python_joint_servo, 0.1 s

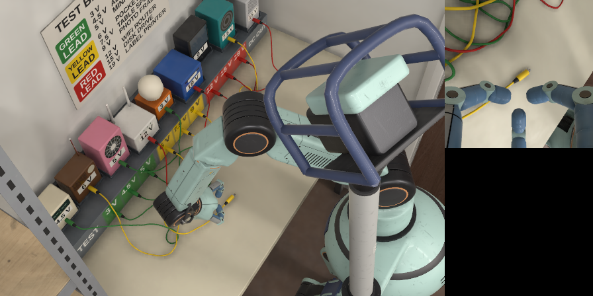R joints -37 41 106 143 -59 40, 361 153 68, -2 -58 -81, -89 -35 28, 22, tips 0 -19 133, 16 9 133, -17 10 132. Torso joints 287. Base. Camera -158 716 1541, 34 -41 -84, -83 -55 -7
arm.servo_j([-0.650, 0.718, 1.850, 2.498, -1.022, 0.700])
arm.gripper.move(0.022)
arm.move_thumb(0.000, -0.019, 0.133)
arm.move_index(0.016, 0.009, 0.133)
arm.move_middle(-0.017, 0.010, 0.132)
torso.move(0.287)
base.move(0.000, 0.000, 0.000)

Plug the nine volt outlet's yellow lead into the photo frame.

arm.servo_j([-0.622, 0.766, 1.837, 2.520, -0.994, 0.727])
arm.gripper.move(0.023)
